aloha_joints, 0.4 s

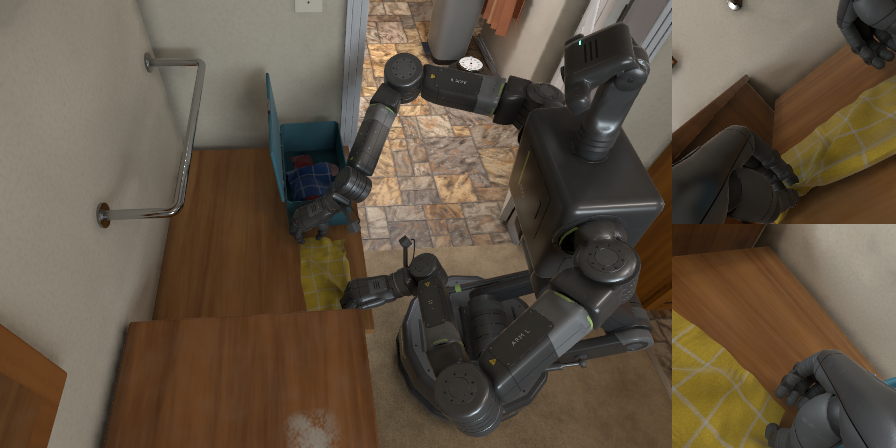R joints 99 22 -114 91 49 -54 75, 587 -59 42, 2 -9 -100, 97 22 0, 28, tips 15 26 124, 21 69 125, 4 68 125, -12 69 122, -28 71 110. L joints 74 39 -103 122 0 -90 105, 483 129 30, 37 5 -93, -92 -14 -37, 0, tips 15 -37 125, 22 -51 126, 3 -49 126, -13 -47 122, -28 -49 109. Torso joints 198. Base. Camera 544 628 1021, -2 -60 -80, -100 -1 3
[1.285, 0.674, -1.805, 2.135, -0.004, -1.572, 1.833, 0.00, 0.015, -0.037, 0.125, 0.022, -0.051, 0.126, 0.003, -0.049, 0.126, -0.013, -0.047, 0.122, -0.028, -0.049, 0.109, 1.728, 0.386, -1.997, 1.581, 0.858, -0.945, 1.310, 0.29, 0.015, 0.026, 0.124, 0.021, 0.069, 0.125, 0.004, 0.068, 0.125, -0.012, 0.069, 0.122, -0.028, 0.071, 0.110, 0.198, 0.000, 0.000, 0.000]

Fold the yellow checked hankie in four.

[1.285, 0.674, -1.805, 2.135, -0.004, -1.572, 1.833, 0.00, 0.018, -0.067, 0.113, 0.020, -0.036, 0.119, 0.005, -0.039, 0.121, -0.013, -0.048, 0.122, -0.028, -0.049, 0.109, 1.708, 0.385, -2.000, 1.571, 0.836, -0.936, 1.318, 0.30, 0.015, 0.026, 0.124, 0.021, 0.069, 0.125, 0.004, 0.068, 0.125, -0.012, 0.069, 0.122, -0.027, 0.071, 0.110, 0.198, 0.000, 0.000, 0.000]
